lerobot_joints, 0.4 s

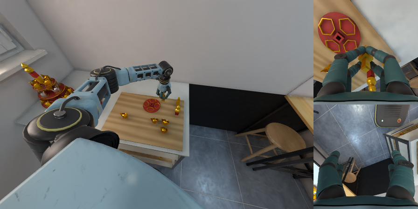R joints 137 103 -112 134 -80 113 126, 300 -369 1061, 0 1 -100, 0 100 1, 112, tips 19 -66 131, 19 66 131, -19 66 131, -19 -66 131. L joints 67 47 -77 75 -105 82 8, 547 299 846, 1 0 -100, 94 -34 1, 0, tips 19 7 131, 19 -8 131, -19 -8 131, -19 8 131. Torso joints 702. Base. Head 36 52. Camera 114 43 1395, 50 36 -79, 59 -81 0
{"right_j1.pos": 136.8, "right_j2.pos": 102.6, "right_j3.pos": -112.5, "right_j4.pos": 134.5, "right_j5.pos": -79.7, "right_j6.pos": 112.7, "right_j7.pos": 126.0, "right_grip.pos": 100, "right_thumb_x.pos": 18.6, "right_thumb_y.pos": -65.9, "right_thumb_z.pos": 131.1, "right_index_x.pos": 18.6, "right_index_y.pos": 65.8, "right_index_z.pos": 131.2, "right_middle_x.pos": -18.6, "right_middle_y.pos": 65.8, "right_middle_z.pos": 131.2, "right_ring_x.pos": -18.6, "right_ring_y.pos": -65.8, "right_ring_z.pos": 131.2, "left_j1.pos": 66.9, "left_j2.pos": 46.6, "left_j3.pos": -76.8, "left_j4.pos": 75.4, "left_j5.pos": -104.7, "left_j6.pos": 81.6, "left_j7.pos": 8.0, "left_grip.pos": 0, "left_thumb_x.pos": 18.9, "left_thumb_y.pos": 7.1, "left_thumb_z.pos": 130.7, "left_index_x.pos": 18.6, "left_index_y.pos": -7.7, "left_index_z.pos": 130.8, "left_middle_x.pos": -18.6, "left_middle_y.pos": -7.6, "left_middle_z.pos": 130.9, "left_ring_x.pos": -18.6, "left_ring_y.pos": 8.4, "left_ring_z.pos": 130.8, "t1.pos": 702.2, "forward.pos": 0.0, "left.pos": 0.0, "turn_left.pos": 0.0, "pan.pos": 35.9, "tilt.pos": 52.0}

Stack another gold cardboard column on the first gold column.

{"right_j1.pos": 136.8, "right_j2.pos": 102.5, "right_j3.pos": -112.5, "right_j4.pos": 134.4, "right_j5.pos": -79.8, "right_j6.pos": 112.7, "right_j7.pos": 126.0, "right_grip.pos": 100, "right_thumb_x.pos": 18.6, "right_thumb_y.pos": -65.8, "right_thumb_z.pos": 131.2, "right_index_x.pos": 18.6, "right_index_y.pos": 65.7, "right_index_z.pos": 131.2, "right_middle_x.pos": -18.6, "right_middle_y.pos": 65.7, "right_middle_z.pos": 131.2, "right_ring_x.pos": -18.6, "right_ring_y.pos": -65.7, "right_ring_z.pos": 131.2, "left_j1.pos": 64.4, "left_j2.pos": 68.8, "left_j3.pos": -74.0, "left_j4.pos": 93.5, "left_j5.pos": -99.6, "left_j6.pos": 82.2, "left_j7.pos": 4.1, "left_grip.pos": 0, "left_thumb_x.pos": 18.8, "left_thumb_y.pos": 5.4, "left_thumb_z.pos": 130.1, "left_index_x.pos": 18.6, "left_index_y.pos": -4.7, "left_index_z.pos": 129.6, "left_middle_x.pos": -18.6, "left_middle_y.pos": -3.3, "left_middle_z.pos": 128.9, "left_ring_x.pos": -18.6, "left_ring_y.pos": 5.2, "left_ring_z.pos": 129.5, "t1.pos": 702.3, "forward.pos": 0.0, "left.pos": 0.0, "turn_left.pos": 0.0, "pan.pos": 35.8, "tilt.pos": 52.0}
